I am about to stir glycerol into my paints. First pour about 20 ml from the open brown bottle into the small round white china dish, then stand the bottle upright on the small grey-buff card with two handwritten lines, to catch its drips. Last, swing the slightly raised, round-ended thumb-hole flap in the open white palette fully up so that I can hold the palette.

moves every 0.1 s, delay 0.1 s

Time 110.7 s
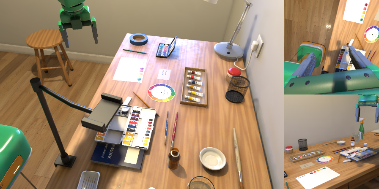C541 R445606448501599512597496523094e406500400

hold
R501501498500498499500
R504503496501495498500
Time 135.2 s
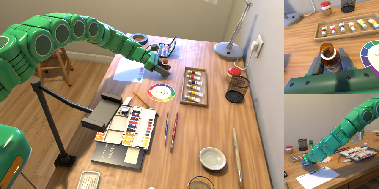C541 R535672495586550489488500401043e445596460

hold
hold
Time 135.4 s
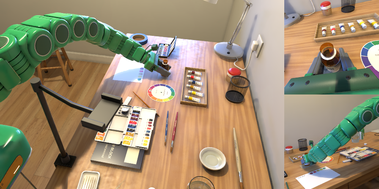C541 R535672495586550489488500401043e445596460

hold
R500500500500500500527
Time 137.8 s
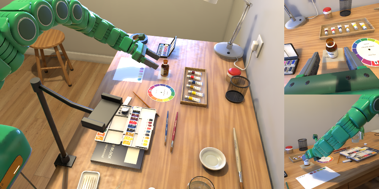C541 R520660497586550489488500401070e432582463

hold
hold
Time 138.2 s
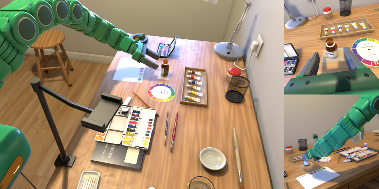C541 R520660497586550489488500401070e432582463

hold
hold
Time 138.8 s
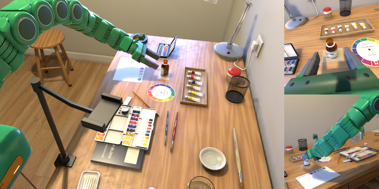C541 R520660497586550489488500401070e432582463

hold
hold
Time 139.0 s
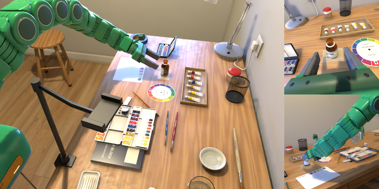C541 R520660497586550489488500401070e432582463

hold
hold
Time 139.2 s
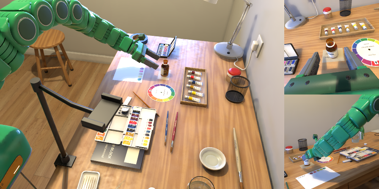C541 R520660497586550489488500401070e432582463

hold
hold
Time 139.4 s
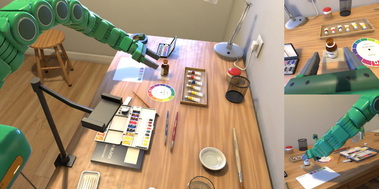C541 R520660497586550489488500401070e432582463

hold
hold
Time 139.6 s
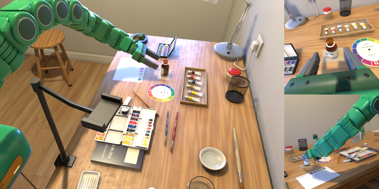C541 R520660497586550489488500401070e432582463

R497493500
R493486500
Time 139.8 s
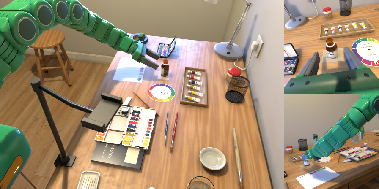C541 R520659497586550489487500401070e432582463

R488478496500500502500
R483475488501500504500
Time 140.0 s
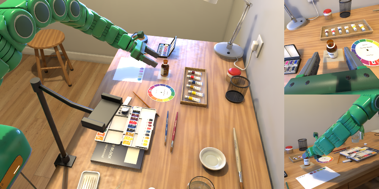C541 R519656497586550490488501401070e430579463

R481480477504499508500
R481488468505499511500
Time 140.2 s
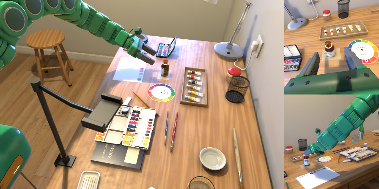C541 R515650494584553491489502401070e427572461

R481496462506499514500
R480500457507499519500
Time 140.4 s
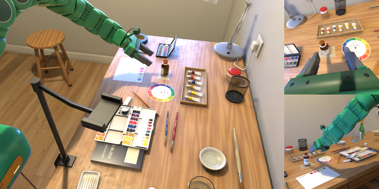C541 R510649486580560494490505401070e424563456

R480502455508498522500
R477505455509498524500
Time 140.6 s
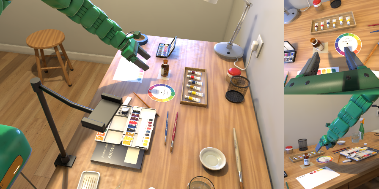C541 R506649476571571499490509401070e425553448

R477505454510498526500e540461433
R476505452511498527500e546469424
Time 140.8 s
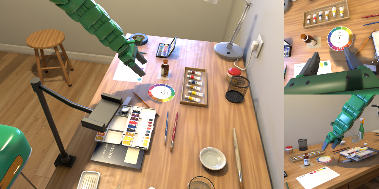C541 R501650467558581506490514402070e430544437

R477504452511497525500e548478418
R476506450509497523500e545488414
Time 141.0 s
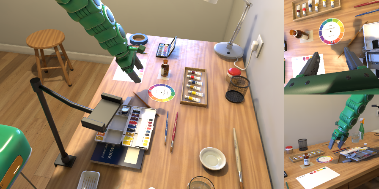C541 R496651456542590514489520403070e438537422

R477506449508498519500e539497415
R477509449506499515500e528503425
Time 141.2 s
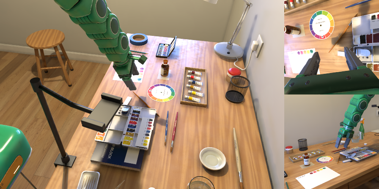C541 R492652446528594521487525404070e446534405

R480512455e514504448
R485514465501500504500e505504470
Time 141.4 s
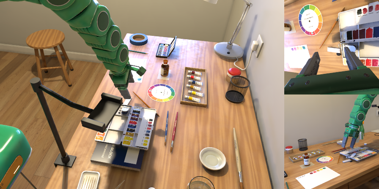C541 R487654435521595525486528405070e452534389

R489513476e503505486
R495509485e502504493
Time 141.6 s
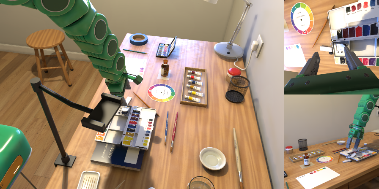C541 R484657428519595525485528405070e452535383

Re502502497
hold
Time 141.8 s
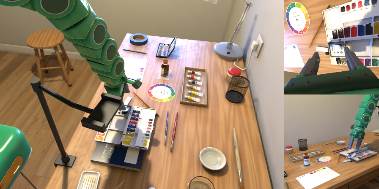C541 R483658426519595525485528405070e453535381

R499500500
hold
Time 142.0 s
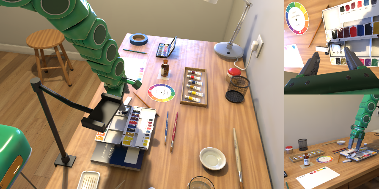C541 R483658426518595525485528405070e453536381

hold
hold
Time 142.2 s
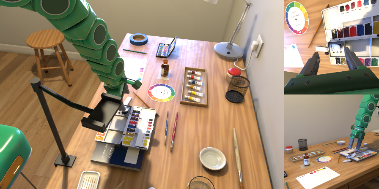C541 R483659426518595525485528405070e453536381

hold
hold
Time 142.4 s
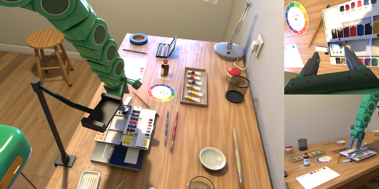C541 R483659426518595525485528405070e453536381

hold
hold
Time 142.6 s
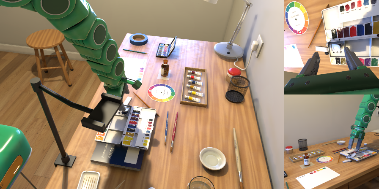C541 R483659426518595525485528405070e453536381

hold
hold
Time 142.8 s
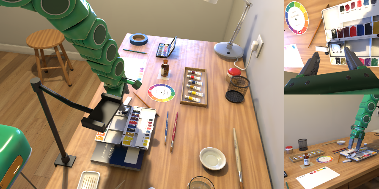C541 R483659426518595525485528405070e453536381

hold
hold
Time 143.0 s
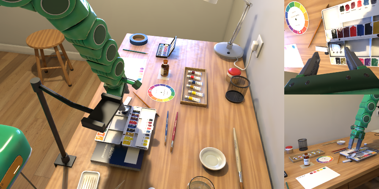C541 R483659426518595525485528405070e453536381

R500505501
R500510502
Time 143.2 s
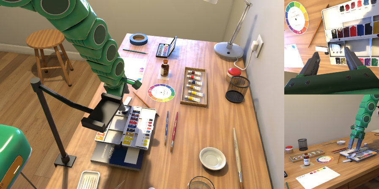C541 R483659426518595525485528405070e453536381

R500515502
R500517503
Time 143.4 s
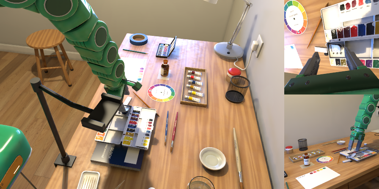C541 R483662426518595525485527405070e454537383

R500513504
R500507506
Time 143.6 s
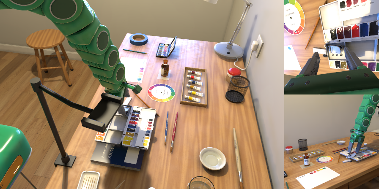C541 R483666427518595525485527405070e455540385

R501503507
R502500507
